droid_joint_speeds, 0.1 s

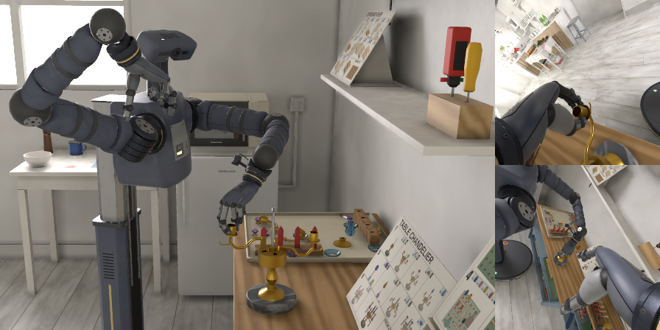R joints 51 125 -17 92 154 -107 -53, 220 -461 606, 0 0 -100, 50 87 0, 96, tips 15 -12 123, 24 106 124, 6 107 125, -10 40 66, -21 39 60. L joints 86 -5 -95 82 114 -53 -45, 355 -225 248, -3 -6 -100, 54 84 -6, 20, tips 15 -30 124, 24 -64 126, 6 -64 125, -10 -43 56, -22 -41 51. Torso joints 744. Base. Camera 747 -1639 829, -23 94 -26, 97 24 1

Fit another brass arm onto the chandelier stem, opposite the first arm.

[0.00, 0.00, 0.00, 0.00, 0.00, 0.00, 0.00, 0.00, 0.000, 0.000, 0.000, 0.000, 0.000, 0.000, 0.000, 0.000, 0.000, 0.000, 0.000, 0.000, 0.000, 0.000, 0.000, 0.00, 0.00, 0.00, 0.00, 0.00, 0.00, 0.00, 0.95, 0.000, 0.000, 0.000, 0.000, 0.000, 0.000, 0.000, 0.000, 0.000, 0.000, 0.000, 0.000, 0.000, 0.000, 0.000, 0.000, 0.000, 0.000, 0.00]
